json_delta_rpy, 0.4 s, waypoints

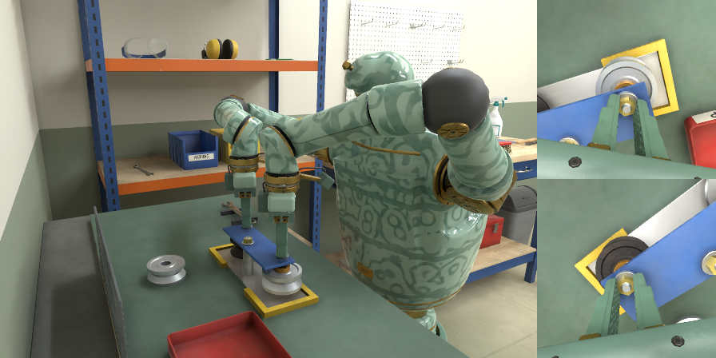R 462 -75 114, -2 1 -100, 41 91 0, 16. L 464 95 115, 0 0 -100, 52 85 0, 16. Base. Camera 822 716 446, -45 -85 -26, -88 47 0

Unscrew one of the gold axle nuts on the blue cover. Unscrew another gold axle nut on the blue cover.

{"right": {"position": {"x": -1.8, "y": 0.9, "z": 0.0}, "rotation": {"roll": 0.3, "pitch": -0.5, "yaw": 41.8}, "grip": 0.27}, "left": {"position": {"x": 0.4, "y": 1.6, "z": -0.3}, "rotation": {"roll": 0.1, "pitch": -0.2, "yaw": 39.0}, "grip": 0.27}, "base": {"forward": 0.4, "left": 0.4, "turn_left": 0.0}}
